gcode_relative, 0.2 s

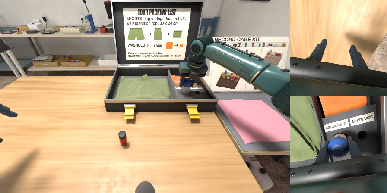R 648 -205 872, 27 1 -96, 0 -100 -1, 43. L 333 381 939, 34 0 -94, -94 0 -34, 60. Base. Head 0 38. Camera 116 0 1210, 79 0 -62, 0 -100 0

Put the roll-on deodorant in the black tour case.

T1 G91 G1 X0.2 Y0.4 Z-4.2 A0.0 B0.0 C0.0 S38.2
